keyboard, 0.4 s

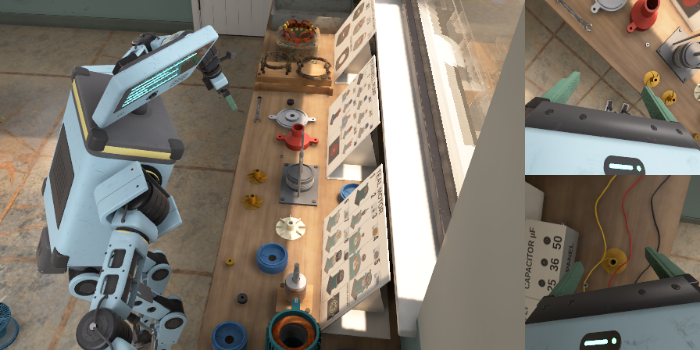R -84 1258 364, 13 89 -44, -96 0 -29, 110. L -127 1128 1602, 32 94 15, 42 0 -91, 110. Base. Camera 1360, 0 68 73, 100 0 0

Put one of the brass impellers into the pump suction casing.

R> a2 f9 s1 e1
